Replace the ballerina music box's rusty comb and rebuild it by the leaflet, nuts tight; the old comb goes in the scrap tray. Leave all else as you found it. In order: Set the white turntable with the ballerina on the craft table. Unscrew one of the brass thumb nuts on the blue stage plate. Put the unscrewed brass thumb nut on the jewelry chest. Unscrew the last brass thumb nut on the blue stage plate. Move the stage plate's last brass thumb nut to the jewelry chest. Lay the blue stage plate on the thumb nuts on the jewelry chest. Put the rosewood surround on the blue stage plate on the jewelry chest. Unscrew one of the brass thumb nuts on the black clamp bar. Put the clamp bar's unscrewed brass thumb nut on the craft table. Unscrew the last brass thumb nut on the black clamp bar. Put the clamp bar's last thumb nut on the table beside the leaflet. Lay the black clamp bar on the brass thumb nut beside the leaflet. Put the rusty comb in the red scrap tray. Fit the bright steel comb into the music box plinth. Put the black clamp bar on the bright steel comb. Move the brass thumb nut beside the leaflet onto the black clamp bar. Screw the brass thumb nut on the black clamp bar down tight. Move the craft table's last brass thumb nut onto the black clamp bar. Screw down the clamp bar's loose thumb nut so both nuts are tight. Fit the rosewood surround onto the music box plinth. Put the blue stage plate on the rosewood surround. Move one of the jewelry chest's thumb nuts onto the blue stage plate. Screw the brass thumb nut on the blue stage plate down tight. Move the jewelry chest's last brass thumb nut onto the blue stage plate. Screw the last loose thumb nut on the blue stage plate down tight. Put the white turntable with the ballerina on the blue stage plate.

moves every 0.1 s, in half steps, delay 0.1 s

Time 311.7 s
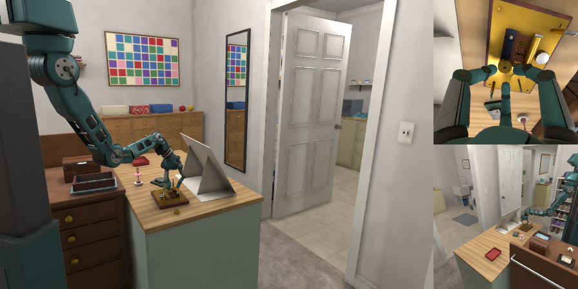C513 R450622546500600500401500485033t500474653i521512652m479512652e402565484

R547498478t500500499m499500500
R552496474t500499500
R521498474i495497499
R483502470
R458502470i499500500
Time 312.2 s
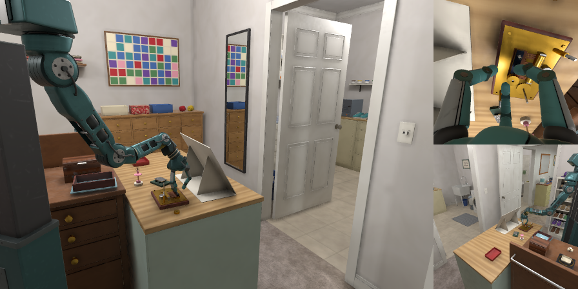C513 R458621541500600501401500485035t500475652i522513652m477513653e406565483

R451502469
R466500495m505497499
R484498530m502499500
R496500554
R497502560t500504499
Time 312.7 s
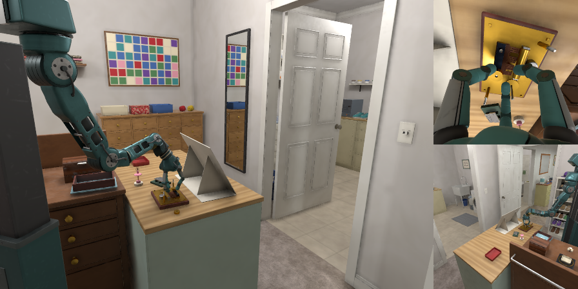C513 R450621540501600500401501486037t500470654i522512652m478513652e401568479

R510502533t500506498
R533498499
R547496478t500501500
R552496474t500499500
R522500473
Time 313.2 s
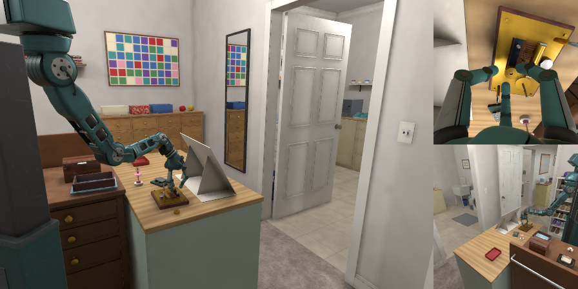C513 R456621544500600500401500485036t500476652i525515654m478513653e405564485

R484502472t500499500
R458502470
R450502467
R463500494m505497498
R484498530m502499499
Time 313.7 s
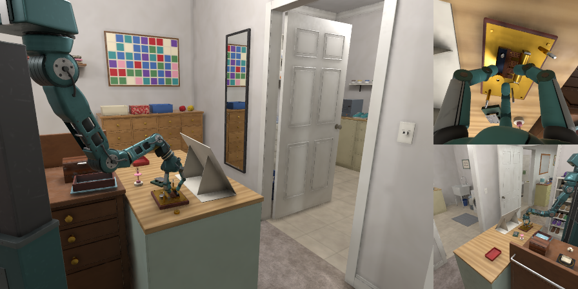C513 R451621537501600500401501485035t500475652i522513653m477513653e401568477

R496500554
R497502560t500504499
R512504532t500506499
R533500499
R546496479t500501500
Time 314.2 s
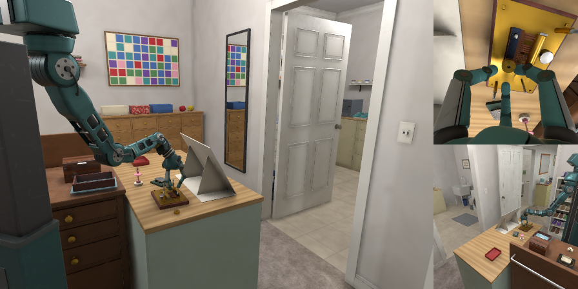C513 R452622546500600500401500485034t500475652i523513653m478512652e403565485

R552496474t500499500
R524498472i495497498
R484502472
R456502471i499500500
R450502467
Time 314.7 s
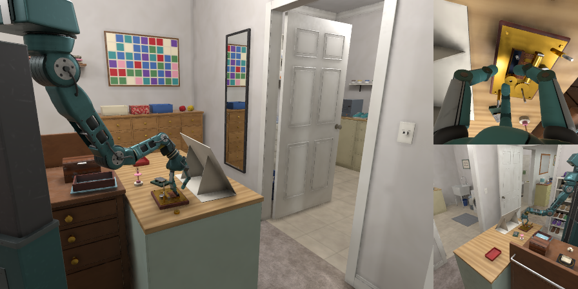C513 R456621540500600501401500485036t500475652i522512652m475515653e404566481

R465500493
R484500530
R496502554
R497502560t500504499
R510502533t500506499
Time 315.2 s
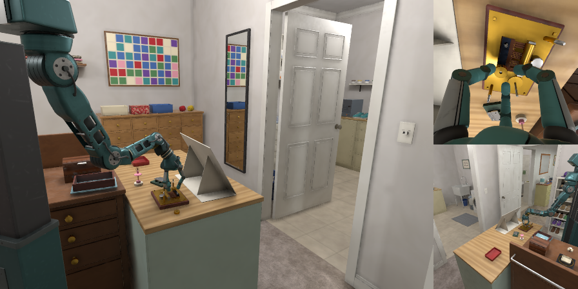C513 R450621543500600500401500485036t500471653i522513653m478513652e402566481

R533498499t500502499
R547496478
R552496474t500499500
R522500473i495497498
R483502470
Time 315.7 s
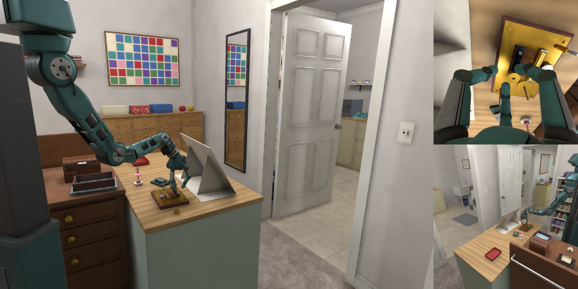C513 R459621542500600500401500485035t500475652i523513653m478513652e406564484

R458502470
R450502467
R465500493m505497499
R484498530
R496500554m501500500
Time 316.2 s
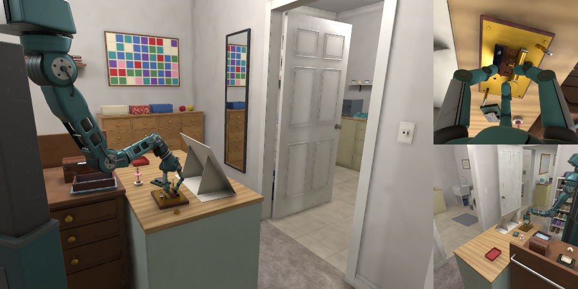C513 R450621538501600500401501485035t500473653i522512652m478513652e401568477

R497502560t500504499
R511504535t500506498
R533500499t500503499
R547496478t500501500
R552496474t500499501i497498500
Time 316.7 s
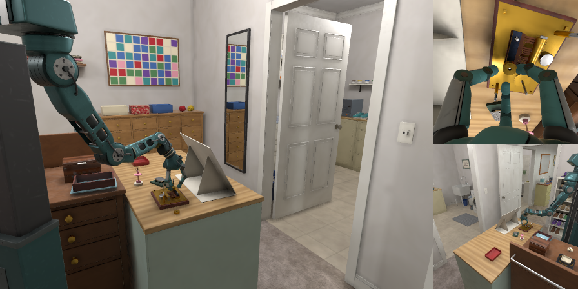C513 R453621545500600499401500485035t500476652i525515653m479512652e404564485

R523498475i495497499
R484502472t500499500
R457502468i499500500
R450502467
R465500493i501500500
